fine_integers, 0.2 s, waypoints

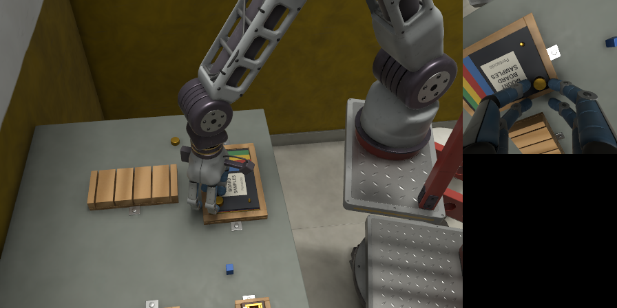R 668 277 905, 0 1 -100, 10 100 1, 27, tips 18 -22 146, 18 21 147, -18 22 147, -18 -21 146. Base. Camera 518 815 1660, 13 -66 -74, -98 -19 0
66784,27711,90491,-1496,-31376,-116,2708,1829,-2174,14639,1842,2134,14685,-1842,2178,14688,-1842,-2136,14631,0,0,0

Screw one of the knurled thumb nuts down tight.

66619,28598,90491,6555,-30786,-143,2734,1828,-2226,14636,1842,2122,14690,-1842,2168,14693,-1842,-2167,14640,-1,5,0
